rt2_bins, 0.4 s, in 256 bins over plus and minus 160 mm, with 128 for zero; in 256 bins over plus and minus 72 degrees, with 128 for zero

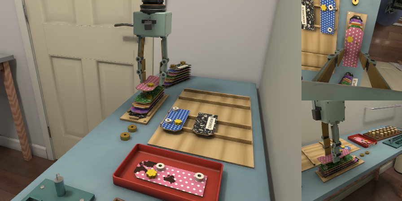R 514 586 1018, 0 0 -100, -100 -1 0, 64. Camera 808 -215 1302, -32 86 -41, 94 35 1

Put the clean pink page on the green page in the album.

0 128 128 113 128 128 128 164
